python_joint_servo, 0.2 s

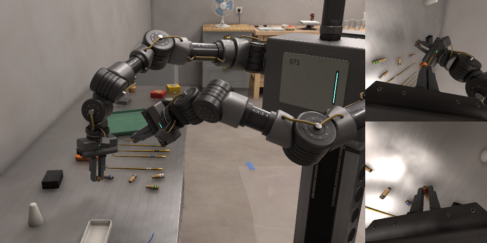R joints 102 24 -129 55 -59 25 -140, 697 -364 54, 12 3 -99, 99 -7 12, 14. L joints 74 -11 -59 66 -51 -24 -18, 618 -264 189, 34 -76 -55, 23 -50 83, 2. Torso joints 712. Camera 1188 543 606, -64 -69 -35, -73 68 0
right.servo_j([1.776, 0.427, -2.253, 0.965, -1.037, 0.435, -2.444])
right.gripper.move(0.014)
left.servo_j([1.298, -0.184, -1.034, 1.150, -0.898, -0.427, -0.307])
left.gripper.move(0.002)
torso.move(0.712)

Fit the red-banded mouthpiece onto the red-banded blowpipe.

right.servo_j([1.872, 0.622, -2.181, 1.239, -1.097, 0.275, -2.263])
right.gripper.move(0.000)
left.servo_j([1.255, -0.189, -1.049, 1.170, -0.833, -0.493, -0.286])
left.gripper.move(0.000)
